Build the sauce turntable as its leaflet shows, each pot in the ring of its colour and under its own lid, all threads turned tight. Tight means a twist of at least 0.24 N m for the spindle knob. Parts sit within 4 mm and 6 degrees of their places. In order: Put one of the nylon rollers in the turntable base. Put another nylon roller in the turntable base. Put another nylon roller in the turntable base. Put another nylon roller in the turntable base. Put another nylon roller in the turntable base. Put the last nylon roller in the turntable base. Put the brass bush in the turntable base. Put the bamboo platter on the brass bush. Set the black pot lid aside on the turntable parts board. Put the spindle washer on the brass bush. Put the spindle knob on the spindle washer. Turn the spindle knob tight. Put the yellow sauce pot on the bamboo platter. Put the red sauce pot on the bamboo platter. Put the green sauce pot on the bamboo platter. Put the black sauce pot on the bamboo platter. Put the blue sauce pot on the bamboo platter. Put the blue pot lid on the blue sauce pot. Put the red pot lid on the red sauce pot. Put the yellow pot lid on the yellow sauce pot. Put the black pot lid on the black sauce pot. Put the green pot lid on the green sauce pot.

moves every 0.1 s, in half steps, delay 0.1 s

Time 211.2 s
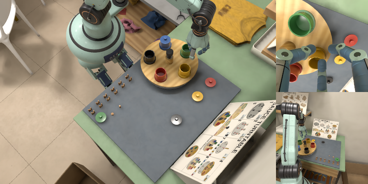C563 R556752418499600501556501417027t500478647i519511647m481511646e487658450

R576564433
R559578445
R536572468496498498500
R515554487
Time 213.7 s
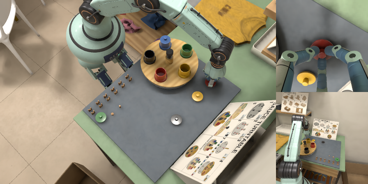C563 R573781404500600500566500425013t500486647i512507647m487508647e504679439

Rt500506496i493496495m507496496
R500502500t500509494i488493492m511494493
Rt500510495i487493492m512493493
R500494500i488493493
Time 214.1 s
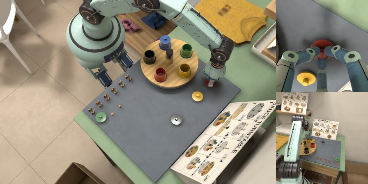C563 R573781404500600500566500425010t500487646i511506646m488507646e504679439

R500482500
R500466500
R497448501
R489426500
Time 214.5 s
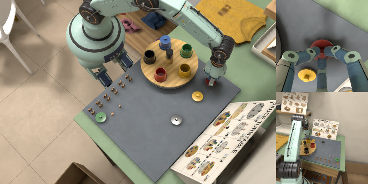C563 R572776404500600500566500425010t500488646i511506646m488507646e502676441

R476404500
R451400502
R421416504
R400442504
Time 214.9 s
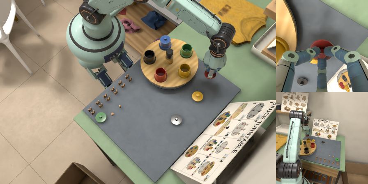C563 R564756404501600500566499425010t500488646i511506646m488507646e490663445

R382474504
R375494506
R374500507
R377500506
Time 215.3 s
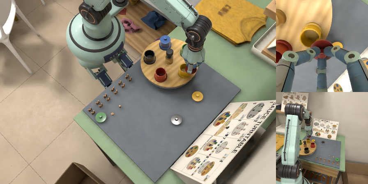C563 R539751405501600500566499425010t500488646i511506646m488507646e472650451

R384500505
R404504505
R433512503
R462514501
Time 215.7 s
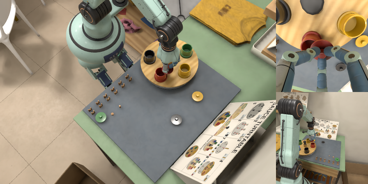C563 R516751407501600500566499425010t500488646i511506646m488507646e461644458

R485508500
R496502500
hold
hold
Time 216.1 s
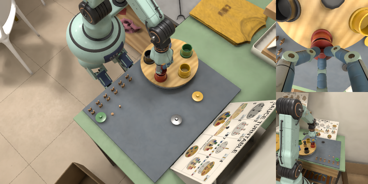C563 R513753407500600500566500425010t500488646i511506646m488507646e460644458

hold
R498502499
R497504497
R499506497
R500508500
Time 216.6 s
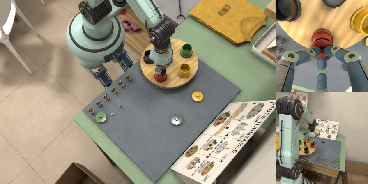C563 R512754406500600500566500425010t500488646i511506646m488507646e460644457

R499510502
R500514500
R500514500
R500510500
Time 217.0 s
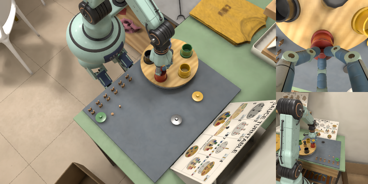C563 R512757407500600500566500425010t500488646i511506646m488507646e461645456

R500506500
hold
R500500500
hold
Rt500507497i491494495m509495495
Rt500502499i497498499m503498499
Rt500499500i501501500m499501500
Rt500497500i503502500m497502500
Rt500495500i504503500m496502500
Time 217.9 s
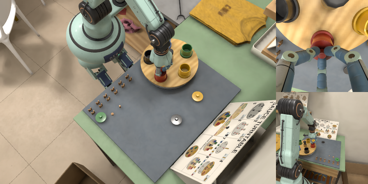C563 R512757407500600500566500425013t500486647i512507647m486508647e462645456

Rt500492500i507504500m493504500
Rt500494500i505503500m496502500
Rm498501500
hold
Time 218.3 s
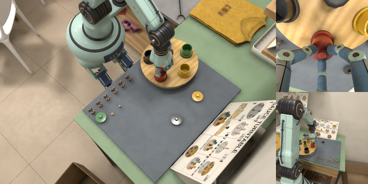C563 R512757407500600500566500425027t500479647i518511646m481511646e462645456

R500496500
R500490500
R500482500
R503476499
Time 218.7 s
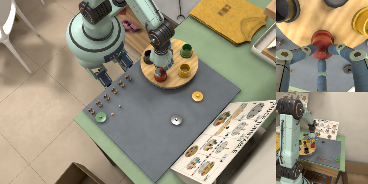C563 R512755407500600500566500425027t500478647i518511647m481511646e461644457

R517474492
R537478481
R565488468500498500500
R588500456500496500500
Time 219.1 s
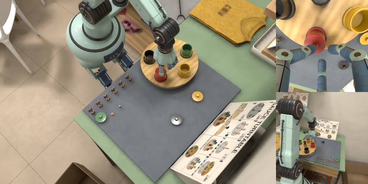C563 R520750403500600500567500425027t500478647i518511647m481511646e465646454

R599512450500496500500
R604522448500496500500
R601534451501496498500
R590548455499496497500
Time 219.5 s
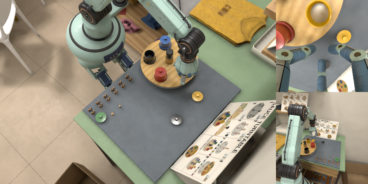C563 R542755392499600501569501427027t500478647i518511647m481511646e481658442

R574564463498496499500
R553572473498496499500
R529564484
R511548494
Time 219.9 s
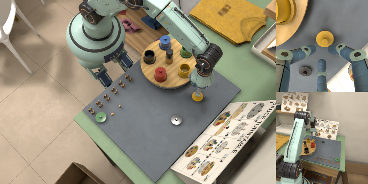C563 R555769385499600501571501429027t500478647i518511647m481511646e493671434

R503526499
R500512500
hold
R500500500
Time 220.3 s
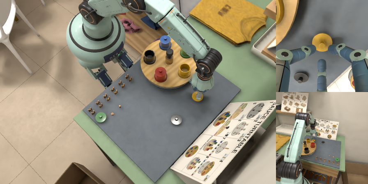C563 R555772385500600500571500429027t500478647i518511647m481511646e494673433

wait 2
R500514500500494500500
R500528500500492500500
R500532500
R500532500500498500500
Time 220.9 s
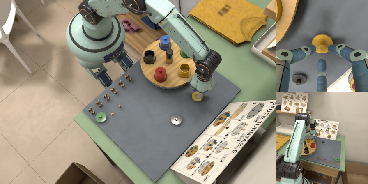C563 R555776385500600500573500432027t500478647i518511647m481511646e495675432

R500526500
R500518500
hold
hold
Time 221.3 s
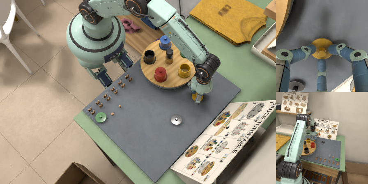C563 R555781385500600500574501432027t500478647i518511647m481511646e496676432

R500500500
hold
Rt500505500i496497500m504498500
hold
Rt500505500i496497500m504498500
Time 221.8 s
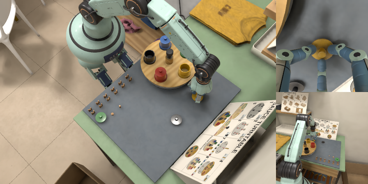C563 R555781385500600500574500432021t500482647i516509647m483510646e496676432

Rt500505500i496498500m504498500
Rt500505500i496498500m504498500
Rt500505500i495498500m504498500
Rt500500499i499500500m504497500
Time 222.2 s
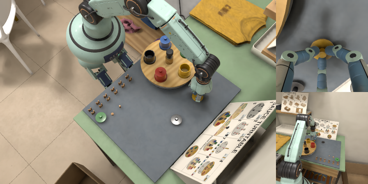C563 R555781385500600500574500432013t500486647i513508647m487507647e496676432

Rt500503499i497498499m502498499
Rt500506497i492495496m507496496
Rt500510495i488493493m510494493
R500498500t500508496i491494494m508496495
R500488500
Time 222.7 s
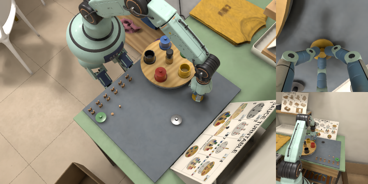C563 R555781385500600500574500432010t500487646i512507647m488507646e496676432

R500476500t500507497
R499460502i491494495
R498444505
R494422513
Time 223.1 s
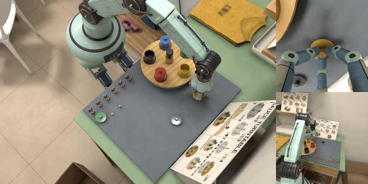C563 R555772386500600500574500432011t500487646i512507646m488507646e493672434

R487408525
R472412549
R458430571500500500500t500508496i490493494m509495495
R453458580t500509496i489493494m510494495
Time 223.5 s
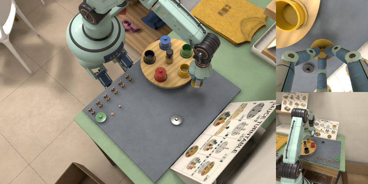C563 R549754396500600500574499432011t500487646i512507646m488507646e484659443

R454486578t500510495i488492493m511493494
R463498563
R474500543
R488500523t500508496i489493494m509495495
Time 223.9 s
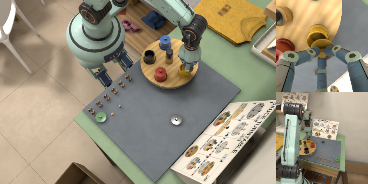C563 R541753410500600499574499432010t500488646i512507646m489507646e475651451

R496500509t500506497i491494495m507496496
hold
hold
Rt500507497
hold
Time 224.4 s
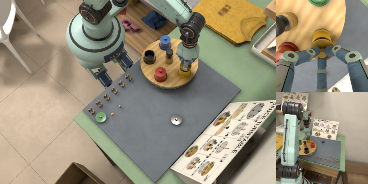C563 R540753411500600500573500432011t500487646i512507646m488507646e475651452

hold
R500506500
R498510499
R499514497
R501516498
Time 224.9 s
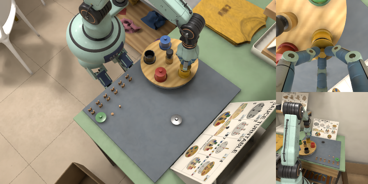C563 R540755411500600500574500432011t500487646i512507646m488507646e476651451

R500514500
R499512502
R500506500
hold
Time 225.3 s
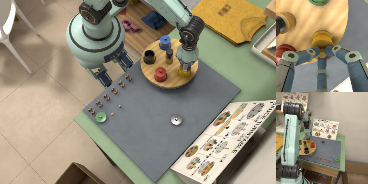C563 R540757411500600500574500432011t500487646i512507646m488507646e476652451

hold
Rt500505498i494495497m506497498
Rt500502499i498498499m502499499
Rt500499500i501501500m499501500
Rt500497500i503502500m497502500
Rt500495500i504502500m496502500
Rt500492500i506503500m494504500
Rt500494500i504502500m496502500
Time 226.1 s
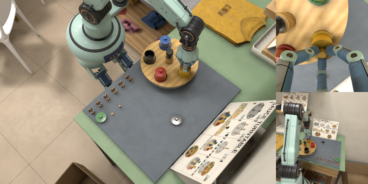C563 R540757411500600500574500432019t500483647i515509647m485509646e476652451

hold
hold
R500496500
R500490500
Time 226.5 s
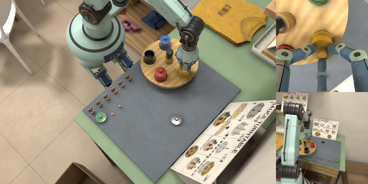C563 R540757411500600500573500432026t500478647i518511647m482510646e476652451

R500482500
R499478497
R496474479
R491476452500502500500
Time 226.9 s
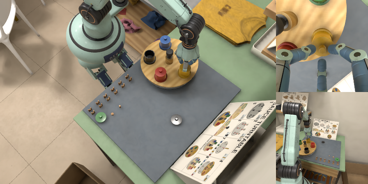C563 R540752409500600500574500432026t500478647i519511647m482510646e475651451

R481488419
R476500393500504500500
R473510379500504500500
R474520377500504500500
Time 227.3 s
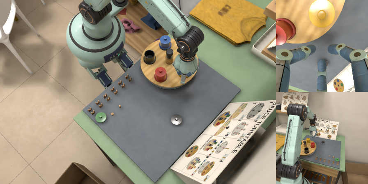C563 R535751387500600501572500430026t500478647i519511647m482510646e477656442

R472532380500504500500
R474544386497504501500
R479560405497504501500
R484574427498504499500
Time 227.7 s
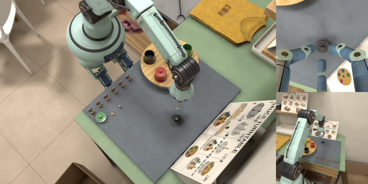C563 R529761363500600501570501428027t500478647i519511647m482510646e481668427

R493568457
R497552483
R498532495
R500512500
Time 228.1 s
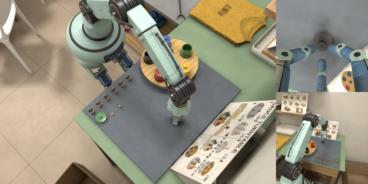C563 R528772357500600501569500428027t500478647i519511647m482510646e482674421

hold
hold
hold
R500514500500506500500
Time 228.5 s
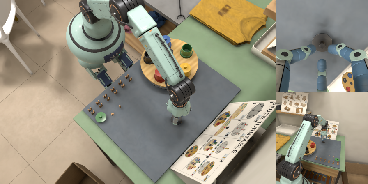C563 R528772357500600500569500428027t500478647i519511647m482510646e483674421

R503528499500508500500
R503532499500506500500
R500530500
R499526502
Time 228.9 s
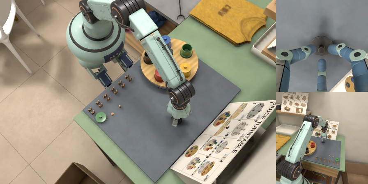C563 R529779357500600500566500425027t500478647i519511647m482510646e484677420

R500518500
R500508500
hold
hold
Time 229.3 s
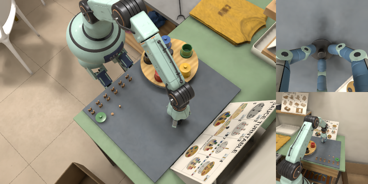C563 R529781357500600500566500425027t500478647i519511647m482510646e484678419

hold
Rt500505500i496497500m504498500
hold
Rt500505500i495498500
Rt500505500i495498500m504498500
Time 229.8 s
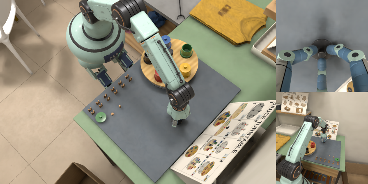C563 R528781357500600500566500425018t500483647i515508647m485509646e484678419

Rt500505500i495498500m504498500
Rt500505500i495497500m504498500
Rt500501500i499499500m500499500
Rt500504497i494496496m505497497
Rt500508495i490494493m509494494
